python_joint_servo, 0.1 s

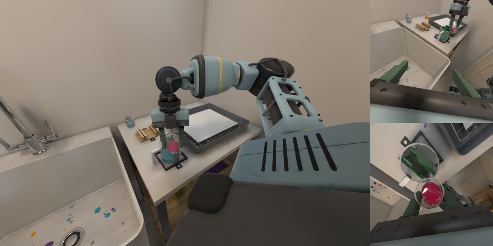R joints -5 113 48 119 -59 88 96, 393 -325 122, -13 14 -98, -78 -63 1, 49. L joints 76 30 -17 126 -90 86 -11, 448 86 165, 14 -86 -50, -99 -17 1, 110. Torso joints 332. Base. Head -58 32. Camera 186 -76 405, 46 -72 -52, -84 -54 0
right.servo_j([-0.079, 1.968, 0.837, 2.084, -1.029, 1.541, 1.668])
right.gripper.move(0.049)
left.servo_j([1.329, 0.523, -0.304, 2.191, -1.574, 1.507, -0.198])
left.gripper.move(0.110)
torso.move(0.332)
base.move(0.000, 0.000, 0.000)
head.move(-1.005, 0.552)

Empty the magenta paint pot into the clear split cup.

right.servo_j([-0.112, 1.954, 0.837, 2.009, -0.928, 1.556, 1.587])
right.gripper.move(0.046)
head.move(-1.003, 0.553)
